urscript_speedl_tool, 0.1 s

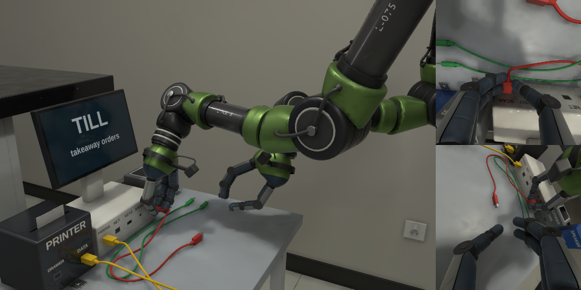R 28 389 803, -78 62 -11, -56 -60 57, 16, tips 0 -17 146, 12 16 147, -12 16 147. L -133 416 819, -11 99 10, -47 3 -88, 8, tips 0 13 145, 12 -10 147, -12 -14 146. Base. Camera 461, 0 31 95, 100 0 0

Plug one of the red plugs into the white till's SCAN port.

speedl(in_tool([0.000, 0.000, 0.000, 0.00, 0.00, 0.00]), a=5) # right
rq_move(223) # right
set_thumb([0.000, 0.000, 0.000]) # right
set_index([0.000, 0.000, 0.000]) # right
set_middle([0.000, 0.000, 0.000]) # right
speedl(in_tool([0.013, -0.005, -0.001, 0.00, 0.00, 0.00]), a=5) # left
rq_move(255) # left
set_thumb([0.000, 0.000, 0.000]) # left
set_index([0.000, 0.000, 0.000]) # left
set_middle([0.000, 0.000, 0.000]) # left
set_base([0.000, 0.000, 0.00])
